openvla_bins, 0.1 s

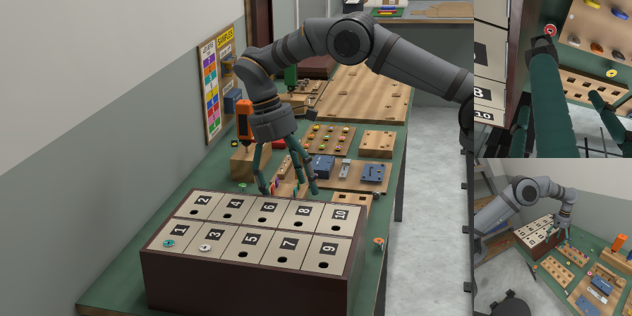R 134 76 1346, 32 92 22, -60 2 80, 112. Base. Camera 755, -6 -91 -41

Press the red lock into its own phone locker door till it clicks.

129 141 134 128 127 128 224 128 128 128
